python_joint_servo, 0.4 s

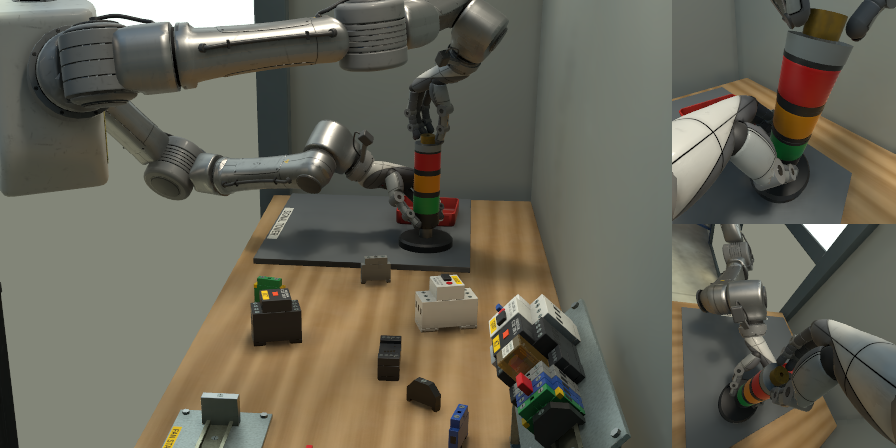R joints 89 39 -75 64 128 -72 -64, 728 -74 230, 1 1 -100, -20 98 1, 35, tips 14 25 134, 25 76 136, 6 76 135, -11 77 131. L joints 39 13 -47 88 4 -57 100, 726 -72 65, 22 -66 -72, -94 -33 1, 40, tips 14 -23 133, 25 -79 135, 7 -81 136, -11 -73 132. Torso joints 742. Base. Camera -207 -1614 656, 41 85 -32, 90 -44 -1
right.servo_j([1.550, 0.678, -1.311, 1.123, 2.231, -1.248, -1.117])
right.gripper.move(0.035)
right.move_thumb(0.014, 0.025, 0.134)
right.move_index(0.025, 0.076, 0.136)
right.move_middle(0.006, 0.076, 0.135)
right.move_ring(-0.011, 0.077, 0.131)
left.servo_j([0.673, 0.224, -0.826, 1.529, 0.074, -0.990, 1.747])
left.gripper.move(0.040)
left.move_thumb(0.014, -0.023, 0.133)
left.move_index(0.025, -0.079, 0.135)
left.move_middle(0.007, -0.081, 0.136)
left.move_ring(-0.011, -0.073, 0.132)
torso.move(0.742)
base.move(0.000, 0.000, 0.000)

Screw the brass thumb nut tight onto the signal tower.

right.servo_j([1.568, 0.482, -1.222, 0.763, 2.208, -1.626, -1.533])
right.move_index(0.026, 0.076, 0.136)
right.move_ring(-0.011, 0.076, 0.131)
left.servo_j([0.669, 0.220, -0.832, 1.519, 0.060, -0.982, 1.749])
left.gripper.move(0.025)
left.move_thumb(0.015, -0.061, 0.120)
left.move_index(0.023, -0.053, 0.127)
left.move_middle(0.007, -0.064, 0.130)
